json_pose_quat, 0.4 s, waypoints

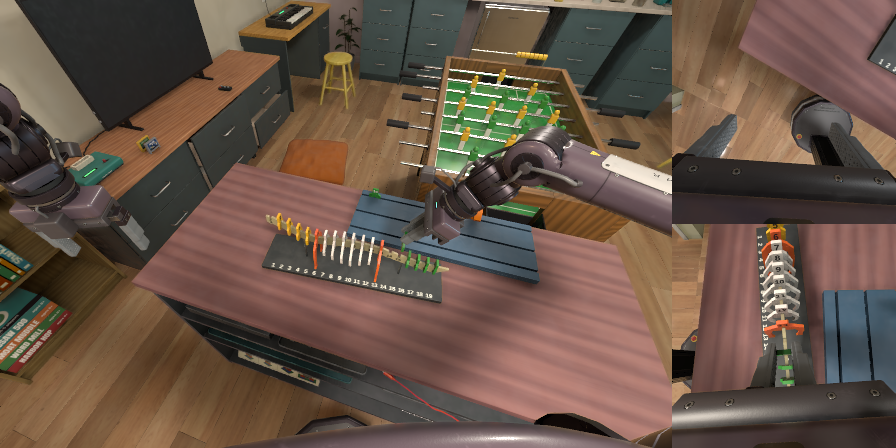R 496 -211 182, 17 50 -85, 94 -33 0, 17. L 472 366 266, 0 0 -100, 0 -100 0, 110. Base. Head -7 50. Camera 133 -9 676, 64 -7 -77, -11 -99 0
{"right": {"position": [0.496, -0.211, 0.182], "rotation": [0.159, -0.786, -0.555, -0.222], "gripper": 0.017}, "left": {"position": [0.472, 0.366, 0.266], "rotation": [0.000, -1.000, 0.000, 0.001], "gripper": 0.110}, "base": [0.000, 0.000, 0.000], "head": [-0.114, 0.869]}

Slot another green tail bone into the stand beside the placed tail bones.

{"right": {"position": [0.496, -0.211, 0.157], "gripper": 0.000}}
